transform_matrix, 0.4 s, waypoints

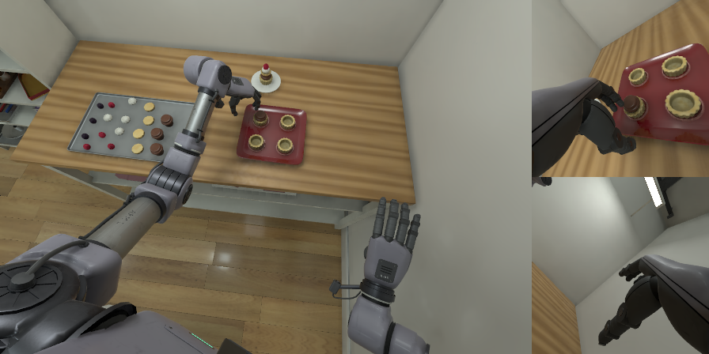R 416 -173 1003, 90 -3 -44, 42 30 86, 96, tips 15 -12 123, 26 105 124, 5 106 125, -16 106 122, -40 102 103. L 629 326 878, 0 0 -100, -79 62 0, 61, tips 15 -9 125, 24 -85 125, 5 -85 125, -11 -40 65, -27 -38 58. Base. Camera 210 26 1524, 32 17 -93, 46 -89 0
right matrix: -0.108 0.422 0.900 0.416 0.954 0.299 -0.025 -0.173 -0.280 0.856 -0.435 1.003; gripper: 0.096; thumb: 0.015 -0.012 0.123; index: 0.026 0.105 0.124; middle: 0.005 0.106 0.125; ring: -0.016 0.106 0.122; little: -0.040 0.102 0.103
left matrix: -0.619 -0.786 0.005 0.629 -0.786 0.619 0.005 0.326 -0.006 -0.001 -1.000 0.878; gripper: 0.061; thumb: 0.015 -0.009 0.125; index: 0.024 -0.085 0.125; middle: 0.005 -0.085 0.125; ring: -0.011 -0.040 0.065; little: -0.027 -0.038 0.058
base: 0.000 0.000 0.000

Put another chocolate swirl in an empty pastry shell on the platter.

right matrix: -0.107 0.424 0.900 0.416 0.954 0.298 -0.027 -0.173 -0.280 0.855 -0.436 1.003
left matrix: -0.631 -0.776 0.000 0.547 -0.776 0.631 0.002 0.472 -0.001 0.001 -1.000 0.879; thumb: 0.015 -0.009 0.124; ring: -0.012 -0.040 0.065; little: -0.027 -0.037 0.059
